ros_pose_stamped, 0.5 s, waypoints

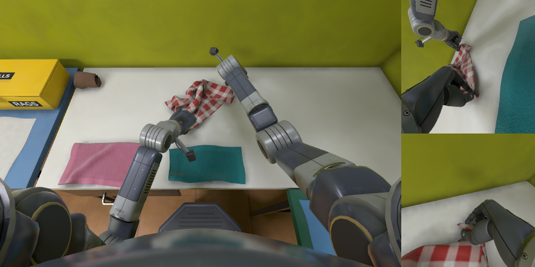R 709 -139 801, 21 18 -96, 65 -76 0, 6, tips 15 31 125, 15 62 126, 6 44 75, -10 40 66, -21 39 60. L 445 56 821, 27 11 -96, -76 64 -14, 0, tips 14 -40 125, 16 -53 126, 6 -45 62, -10 -43 56, -22 -42 51. Base. Head 0 62. Camera 98 0 1440, 47 0 -88, 0 -100 0
right_pose: {position: {x: 0.7095, y: -0.1388, z: 0.8012}, orientation: {x: -0.930, y: -0.342, z: -0.131, w: 0.046}}
right_gripper: {position: 0.0065}
right_thumb: {thumb_x: 0.0151, thumb_y: 0.0313, thumb_z: 0.1246}
right_index: {index_x: 0.0153, index_y: 0.0621, index_z: 0.1257}
right_middle: {middle_x: 0.0063, middle_y: 0.0435, middle_z: 0.0747}
right_ring: {ring_x: -0.0096, ring_y: 0.0398, ring_z: 0.0663}
right_little: {little_x: -0.0213, little_y: 0.0390, little_z: 0.0599}
left_pose: {position: {x: 0.4454, y: 0.0559, z: 0.8210}, orientation: {x: -0.426, y: 0.892, z: -0.007, w: 0.147}}
left_gripper: {position: 0.0000}
left_thumb: {thumb_x: 0.0144, thumb_y: -0.0396, thumb_z: 0.1250}
left_index: {index_x: 0.0163, index_y: -0.0534, index_z: 0.1261}
left_middle: {middle_x: 0.0062, middle_y: -0.0449, middle_z: 0.0623}
left_ring: {ring_x: -0.0101, ring_y: -0.0428, ring_z: 0.0560}
left_little: {little_x: -0.0217, little_y: -0.0416, little_z: 0.0508}
base: {forward: 0.0000, left: 0.0000, turn_left: 0.000}
head: {pan: -0.001, tilt: 1.083}

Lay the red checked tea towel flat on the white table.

right_pose: {position: {x: 0.7095, y: -0.1388, z: 0.8013}, orientation: {x: -0.930, y: -0.342, z: -0.131, w: 0.046}}
right_gripper: {position: 0.0000}
right_thumb: {thumb_x: 0.0152, thumb_y: 0.0410, thumb_z: 0.1247}
right_index: {index_x: 0.0172, index_y: 0.0500, index_z: 0.1255}
right_middle: {middle_x: 0.0062, middle_y: 0.0429, middle_z: 0.0742}
right_ring: {ring_x: -0.0097, ring_y: 0.0397, ring_z: 0.0663}
right_little: {little_x: -0.0211, little_y: 0.0389, little_z: 0.0601}
left_thumb: {thumb_x: 0.0160, thumb_y: -0.0543, thumb_z: 0.1204}
left_index: {index_x: 0.0188, index_y: -0.0389, index_z: 0.1210}
left_middle: {middle_x: 0.0062, middle_y: -0.0444, middle_z: 0.0626}
left_ring: {ring_x: -0.0102, ring_y: -0.0431, ring_z: 0.0559}
left_little: {little_x: -0.0211, little_y: -0.0411, little_z: 0.0508}
base: {forward: -0.0001, left: 0.0000, turn_left: 0.000}
head: {pan: -0.001, tilt: 1.081}
